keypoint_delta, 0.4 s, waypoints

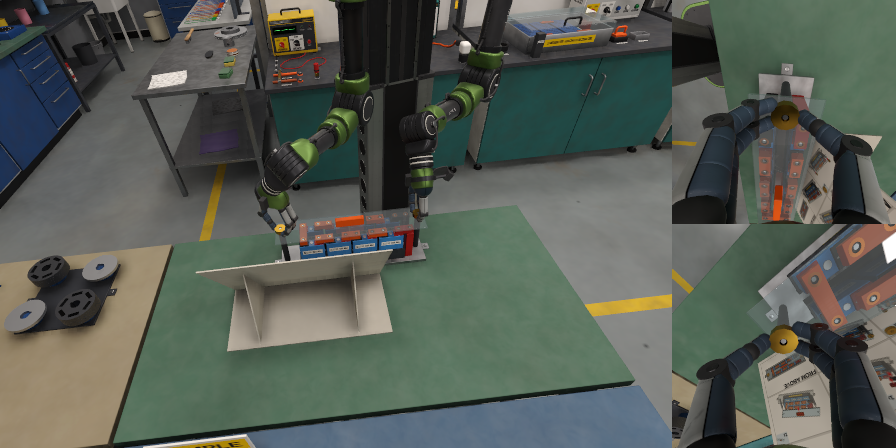R -209 712 751, 1 100 -1, 89 -1 -45, 22, tips 0 -22 145, 12 17 146, -12 17 147. L 179 712 787, 1 100 2, 7 2 -100, 22, tips 0 23 145, 12 -16 146, -12 -16 147. Base. Camera 859, -5 69 73, 100 7 0

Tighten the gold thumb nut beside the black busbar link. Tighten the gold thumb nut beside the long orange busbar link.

R500499500498500509500500492t500496500i500503500m500503500 L502498502490500490504502500t500503500i500497500m500496500 B500500500
